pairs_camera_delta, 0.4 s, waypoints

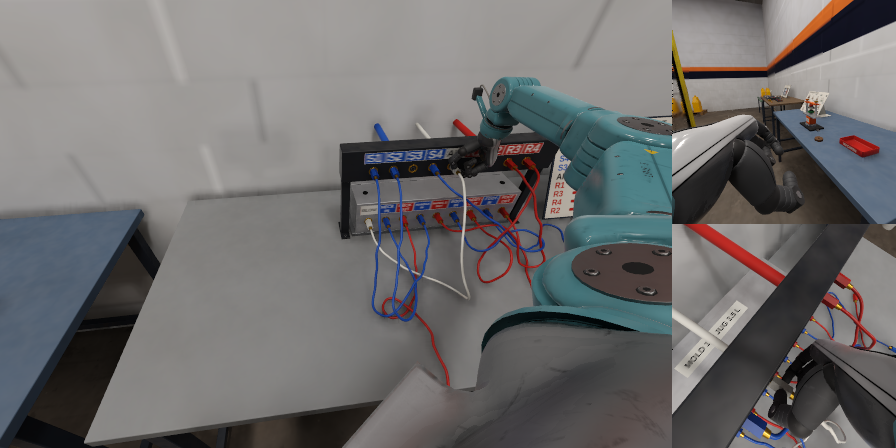R 311 -137 749, -66 47 59, 75 42 51, 4, tips 18 33 107, 18 59 108, 7 45 63. L -588 380 156, -29 9 95, 95 9 28, 17, tips 17 -25 106, 17 -70 107, 6 -44 74. Base. Head -42 42. Camera 1450, 0 -74 -67

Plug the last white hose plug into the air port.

R: position x=-2 y=-9 z=+6 rotation rx=+1.4 ry=-0.2 rz=-0.5 grip=-4 thumb thumb_x=+4 thumb_y=+22 thumb_z=-15 index index_x=+5 index_y=-21 index_z=-16 middle middle_x=+0 middle_y=+0 middle_z=+0 | L: position x=+0 y=-1 z=+1 rotation rx=-0.1 ry=+0.0 rz=+0.0 grip=-1 thumb thumb_x=+0 thumb_y=+0 thumb_z=+0 index index_x=+0 index_y=+0 index_z=+0 middle middle_x=+0 middle_y=+0 middle_z=+0 | base forward=+0 left=+0 turn_left=+0.0 | head pan=+0.1 tilt=+0.0
